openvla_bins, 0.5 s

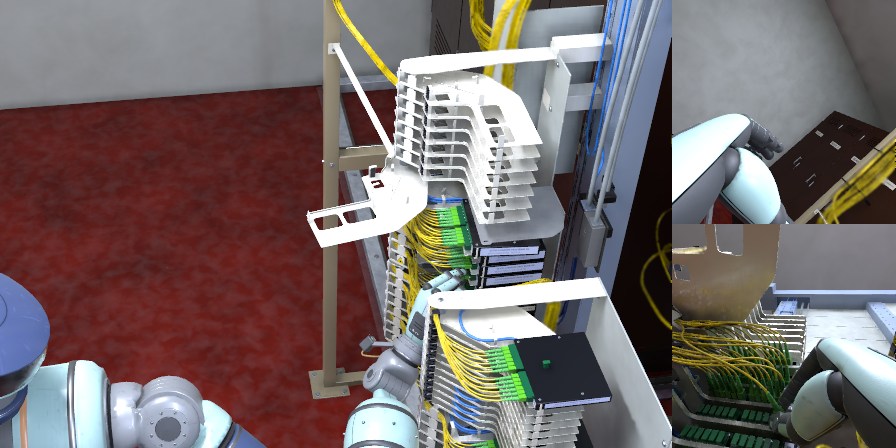R 215 93 1924, 72 -51 48, 0 -68 -73, 0, tips 16 38 124, 16 55 125, 7 45 62, -10 43 56. L -643 -69 1820, 93 -26 25, 36 75 -56, 96, tips 15 12 123, 21 -106 124, 4 -106 125, -13 -107 122. Camera 2306, 1 -76 -65

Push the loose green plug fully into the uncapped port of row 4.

124 130 128 128 128 128 1 128 128 128 128 128 128 128 128 128 128 128 128 128 128 128 128 128 128 255 128 128 128 128 128 128 128 128 128 128 128 128
